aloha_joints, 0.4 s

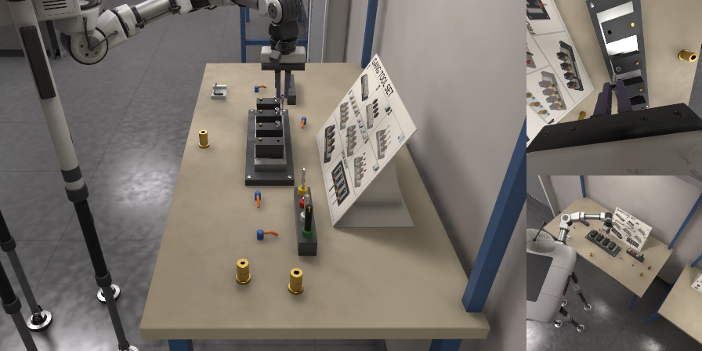R joints -7 105 88 88 75 93 37, 681 -337 1052, 1 1 -100, -88 47 0, 11. Torso joints 676. Base. Camera 122 -1378 1610, 35 74 -57, 90 -44 0
[-0.130, 1.835, 1.538, 1.532, 1.317, 1.621, 0.644, 0.10, 0.676, 0.000, 0.000, 0.000]

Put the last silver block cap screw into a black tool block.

[0.020, 1.825, 1.577, 1.504, 1.322, 1.585, 0.421, 0.00, 0.676, 0.000, 0.000, 0.000]
